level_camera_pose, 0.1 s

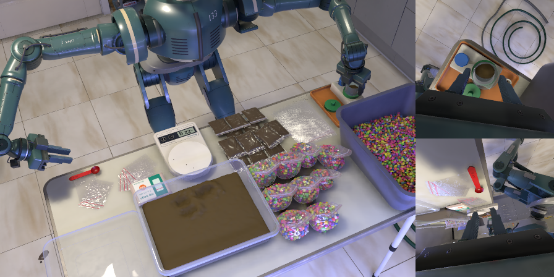R -468 1125 905, 75 59 29, -37 0 93, 27. L 508 1155 1238, 21 95 21, 69 1 -72, 62. Base. Camera 1233, -1 76 65, 100 2 0
R383781476575559529463500593027 L627789560521595521569501428062 B500500500

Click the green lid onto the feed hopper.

L627787560
